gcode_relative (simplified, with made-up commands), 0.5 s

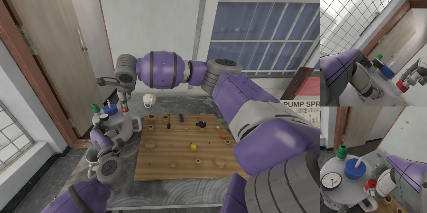R 608 -286 179, 6 4 -100, 90 -44 3, 23, tips 15 27 124, 24 64 125, 6 66 125, -10 43 56. L 593 -201 132, 60 -79 -13, -79 -57 -20, 42, tips 15 -8 124, 15 -86 126, 6 -44 74, -10 -40 66. Base. Head -48 31. Camera 182 -67 444, 58 -64 -51, -74 -67 0

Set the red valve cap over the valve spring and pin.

T1 G91 G1 X0.1 Y0.1 Z-0.3 A0.4 B-0.2 C-20.9 S8.5
T2 G91 G1 X0.0 Y0.0 Z0.0 A0.0 B0.0 C0.0 S41.2
